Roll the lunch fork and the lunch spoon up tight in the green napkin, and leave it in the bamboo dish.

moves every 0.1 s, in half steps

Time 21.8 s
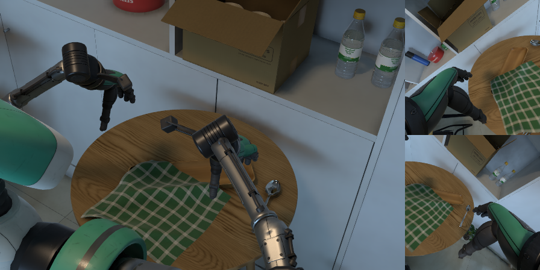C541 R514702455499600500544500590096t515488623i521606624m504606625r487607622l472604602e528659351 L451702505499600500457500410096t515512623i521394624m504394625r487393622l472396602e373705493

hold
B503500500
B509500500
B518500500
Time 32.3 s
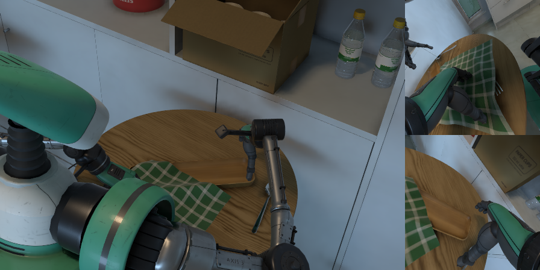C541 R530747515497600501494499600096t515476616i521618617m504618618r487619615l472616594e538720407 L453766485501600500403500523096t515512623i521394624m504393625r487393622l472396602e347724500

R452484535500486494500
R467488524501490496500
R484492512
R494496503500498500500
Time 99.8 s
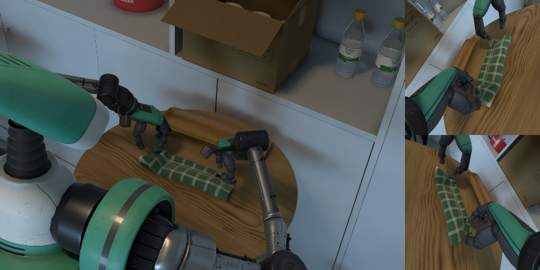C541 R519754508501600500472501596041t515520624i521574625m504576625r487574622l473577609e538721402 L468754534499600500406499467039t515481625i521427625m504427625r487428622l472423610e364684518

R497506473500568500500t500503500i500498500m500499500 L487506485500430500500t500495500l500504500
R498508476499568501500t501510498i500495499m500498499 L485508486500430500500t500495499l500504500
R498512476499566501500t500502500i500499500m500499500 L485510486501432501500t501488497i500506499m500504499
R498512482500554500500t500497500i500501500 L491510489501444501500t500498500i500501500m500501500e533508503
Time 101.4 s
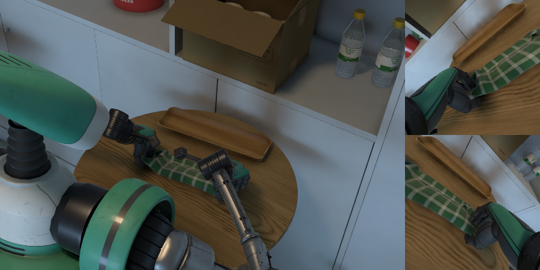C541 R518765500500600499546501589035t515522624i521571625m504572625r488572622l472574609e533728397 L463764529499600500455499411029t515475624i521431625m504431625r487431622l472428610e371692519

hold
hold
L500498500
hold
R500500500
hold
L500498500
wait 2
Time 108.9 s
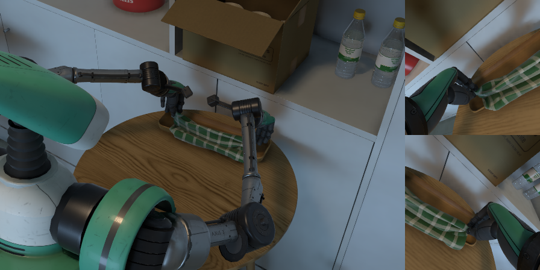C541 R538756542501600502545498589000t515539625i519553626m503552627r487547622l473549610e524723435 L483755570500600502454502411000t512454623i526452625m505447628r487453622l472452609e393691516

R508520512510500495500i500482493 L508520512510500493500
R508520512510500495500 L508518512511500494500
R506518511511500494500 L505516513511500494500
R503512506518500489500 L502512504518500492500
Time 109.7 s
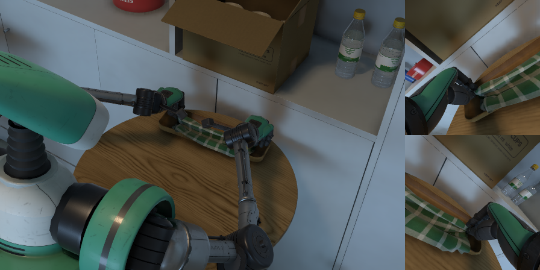C541 R539762546515594530542466584000t516540625i524552626m504549626r487547622l473549610e524731425 L484761574515594530457534416000t512454623i526452625m505447628r487453622l472452609e388697517

R497504494529500486500e491528462 L497504494528500485500
R498502496519500491500 L498504496518500489500
hold
hold
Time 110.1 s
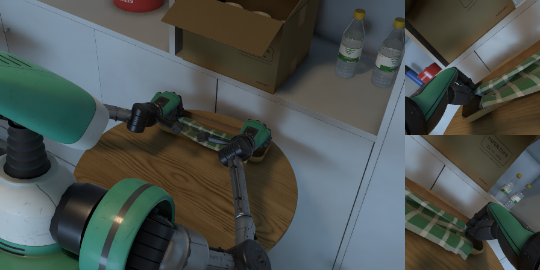C541 R539762546521588543539452578000t516540625i524552626m504549626r487547622l473549610e523735420 L484761573522588543460548422000t512454623i526452625m505447628r487453622l472452609e386701516

hold
hold
R497502492 L497500494
R494502486 L492500488
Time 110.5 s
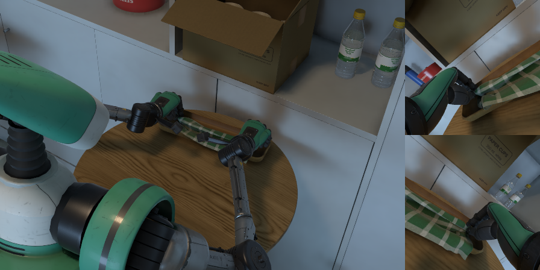C541 R539762546521588543539452578000t516540625i524552626m504549626r487547622l473549610e523735419 L484761573522588543460548422000t512454623i526452625m505447628r487453622l472452609e385701516

R492502482 L491502483e492494503
R492502485 L492502485t505481491l500499500
R497500494t501519492i497489495m500498497r500504500l499503500 L497500494t505488495i495507497m500506496r500496500l500496500
R502496504t500510497i497494498m500499499l499504500 L500498503t504497499i495501499m499504497
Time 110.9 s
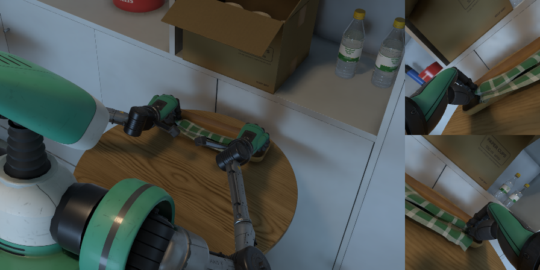C541 R538762542522588543539452578000t516540625i523552626m504549626r487547622l473549610e523736417 L483762570522588543460548422000t512454623i525452625m505447628r487453622l472451609e384700517

R503496508t499497499i498506500m500507500r500508500l500509500 L503496508t503509501i497493500m499496498r500492500l499492500
R503494508t499499500i498499499m501503500r500504500l500504500 L506494508t505506502i498497500m500501498r500497500l500496500
R503494508t500494499i499505498m501508499r500508500l500508500 L505492507t506511502i498492499m501497498r500493500l499493500
R505492507t500489499i499511499m500511499r500508500l500508500 L503490506t504514500i498487499m501491499r500492500l501490500
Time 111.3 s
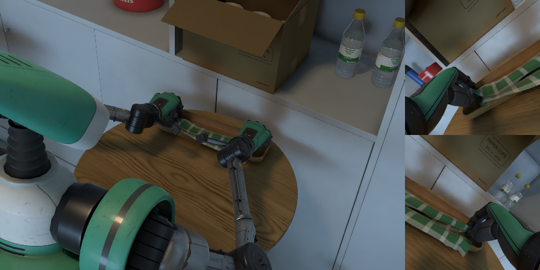C541 R539761544521588543539452578002t515538625i521555626m504555625r487555621l472557610e523735419 L483761572522588543460548422001t515462625i521445625m504445625r487445621l472443609e385700517

R503484497t500484499i500515499m500515500r500513500l501510500 L496484502t502517500i499483500m500487500r500487500l499487500
R501474487t500483500i500516500m500514500r500516500l500515500 L487476493t499516500i500484501m500486501r500485500l500488500
R499470480m500511501r500513500l500513500 L483470489m500488501l500489500
R499468480r500508500l500509499 L484468488r500491500l501491500
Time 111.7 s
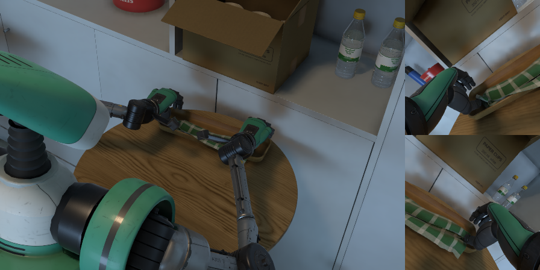C541 R539757542521588543539452578039t515520624i521574625m504573625r487573621l472574610e525734417 L481756571522588543460548422038t516480625i520426625m504428626r487429621l472427610e382698518

R502468480m500502500 L485468489i501499500
R501472482 L486472492
R500484489l500501500 L491482495e490484502
hold
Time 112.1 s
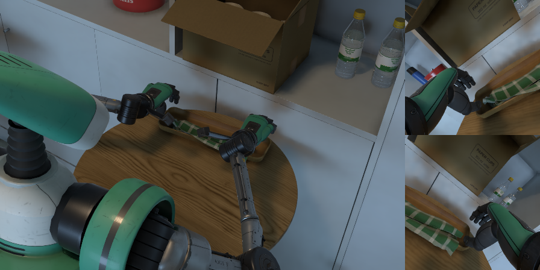C541 R539752539522588543540452578042t515518624i521575625m504575625r487576621l472578609e527733414 L479751569522588543460548422042t515482625i521425625m504425626r487424621l473422609e378695518

R500498500
hold
R497498500t500497500i500504500m500504500r500504500l500503500 L499496499t500501500i500498500m500498500r500499500l500499500
R479502497501500499500t500492500i500509500m500509500r500509500l500507500 L488476495494500503500t500503500i500497500m500497500r500498500l500498500
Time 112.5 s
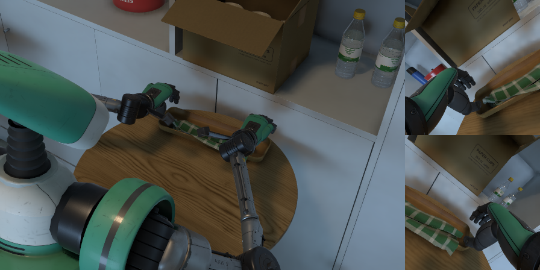C541 R539751539521588543540452578044t515517624i521576625m504576625r487577621l472579609e527732414 L479750569522588543460548422043t515482625i521425626m504424626r487424621l473422609e378694518

R457506493506500497500t500497500i500503500m500503500r500503500l500503500 L478456488489500506500t500501500i500498500m500498500r500499500l500499500
R446506491506500497500t500494500i500505500m500505500r500505500l500505500e486520492 L459446479485498508500t500506500i500494500m500494500r500494500l500494500
R449510491506500497500t500491500i500509500m500509500r500509500l500508499e486518492 L444446470482498511500t500502500i500498500m500498500r500498500l500498500
R470520494t500489500i500511500m500511500r500511500l500510499 L435452464479500511500t500507500i500494500m500494500r500494500l500494500
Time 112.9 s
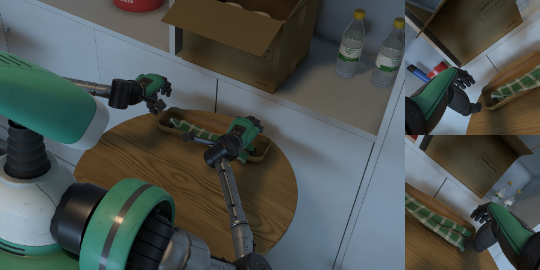C541 R530752538523586546539449577057t515511624i521583625m504583625r487583622l472586609e524736412 L472742566517592535459539418051t515486625i521420626m504420626r487420621l473417610e369687519

R489530498 L432456462479500511500t500502500i500498500m500499500r500498500l500499500e437460491
R499536499 L428462461479500511500t500507500i500493500m500494500r500493500l500494499e436464487
R501532501l500501500 L428464461479500511500t500502500i500498500m500498500r500498500l500498500e438470484
R506522511 L428466461479498511500t500507500i500494500m500493500r500493500l500494499e438476481
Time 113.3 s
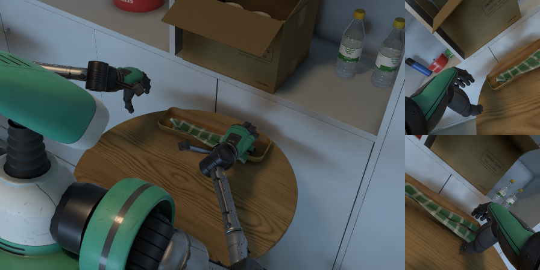C541 R528760537523585547538448576076t515501624i521592625m504592625r487593622l472594607e522739411 L455732556510598520456522413063t515492625i521414626m504415626r487414622l473411609e355680516

R511508521 L426468459481498512500t500509500i500492500m500491500r500491500l500493498e441478478
R514500526 L426470459481500512500
R514500526 L428472461479500511500
R509490517 L439478466481498509500
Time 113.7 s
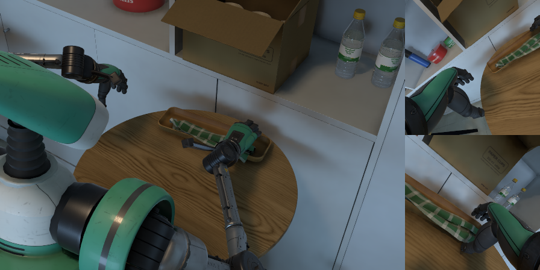C541 R530761542523585546538448576076t515501624i521592625m504592625r487593622l472594607e521738416 L440726546503600506456506411079t515501625i521406626m504406626r487405622l473405607e342676511

R503480506 L455484475488498508500
R501472501 L475492485493500505500
R503472503
R506474514
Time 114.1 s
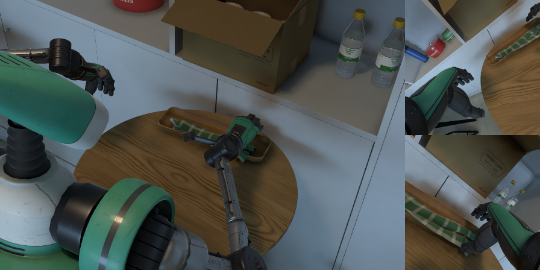C541 R531756543524585547538448576076t515501624i521592625m504592625r487593622l472594607e522736417 L433724542500600500456500410080t515501625i521406626m504406626r487405622l472404607e338676508

R512480525
R517488535
R519494539
R520496540
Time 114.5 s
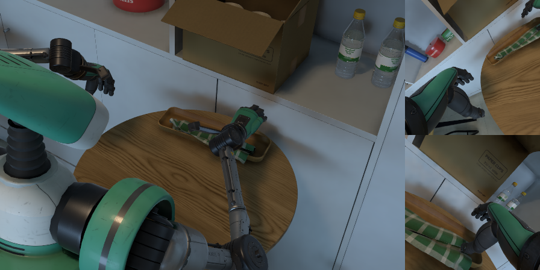C541 R534753549523585546538448576076t515501624i521592625m504592625r487593622l472594607e521734424 L433724542499600500456499410080t515501625i521406626m504406626r487405622l472404607e338676508

R518494536499500501500t500498500i500502500m500502500r500502500l500501499
R512488522490500505500
R506480505479500511500 L500498500
R504478490468500517500t500496500i500504500m500504500r500504500l500506498
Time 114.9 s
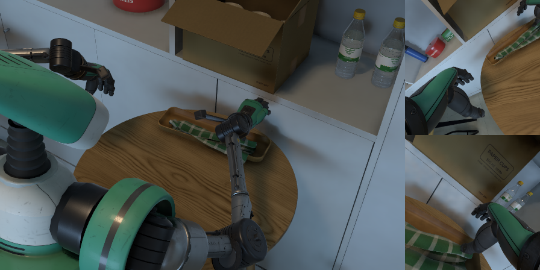C541 R537751555520590539540456580079t515500624i521594625m504594625r487594622l473592608e521729431 L433724542499600500456499410080t515501625i521406626m504406626r487405622l472404607e338676508

R502482480461500519500t500498500i500502500m500502500r500502500l500505498
R502492474460500520500t500496500i500504500m500505500r500504500l499507497
R500502476460500520500
R501506479467500518500
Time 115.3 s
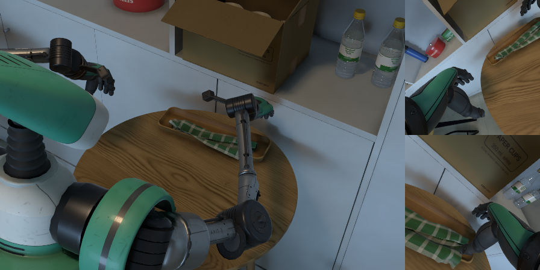C541 R537750549506599512545487588089t515495624i521599625m504599625r487599622l472599605e523721438 L433723542499600500456499410080t515501625i521406626m504406626r487405622l472404607e338676509

R499506486475500512500
R502504491486500506500
R500500497
hold
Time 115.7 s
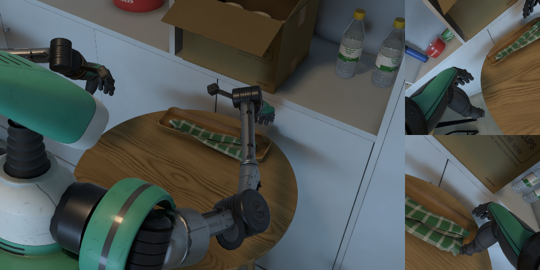C541 R537751547500600500545500589090t515494624i521599625m504599625r487599622l472600605e522718441 L433724542499600500456499410080t515501625i521406626m504406626r487405622l472404607e338676509

R500500500500500500500
R500500500
R497500497
R484502485e512506484
R469506469
